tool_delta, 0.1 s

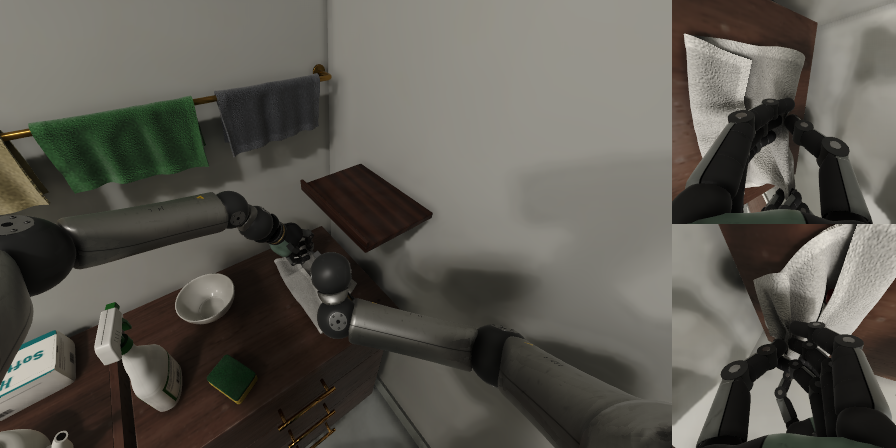R -10 587 458, -1 78 62, -77 40 -50, 0, tips 0 -6 145, 23 15 144, 0 12 149, -23 -6 143. L -90 599 556, 38 81 43, 68 -57 46, 2, tips 0 10 146, 23 2 145, 0 -10 148, -23 -16 145. Base. Head -8 42. Camera 706, 0 67 74, 100 0 0

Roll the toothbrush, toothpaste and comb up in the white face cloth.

R495513491497504501499t500514493i500500500m500484495r500500500 L501491491504500501498t500490496i500500500m500510496r500500500 B500500500
